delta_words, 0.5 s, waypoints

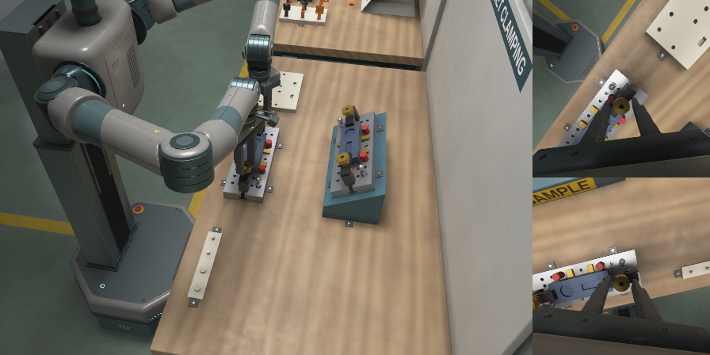R -52 983 995, 0 100 0, -53 -1 -84, 47. L -14 984 1207, 0 100 0, 80 0 60, 47. Base. Camera 1936, 1 72 69, 100 -1 0

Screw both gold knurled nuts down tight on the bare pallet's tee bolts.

R down 1 ccw 72 L left 1 ccw 72 B500500500
